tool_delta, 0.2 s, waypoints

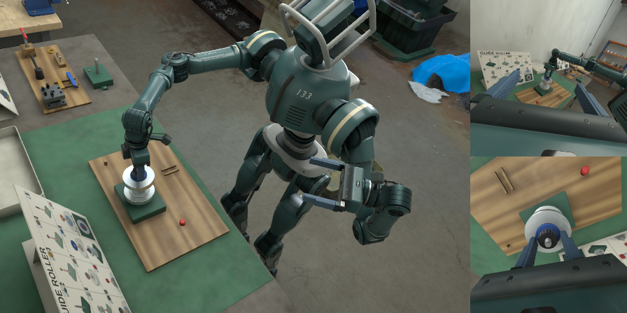R -163 921 774, 0 100 0, 40 0 -92, 46. L 295 672 593, -96 7 26, 25 -6 97, 110. Base. Camera 1095, 11 72 69, 99 -15 0

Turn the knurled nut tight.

R500500500500500421478 L499500500 B500500500
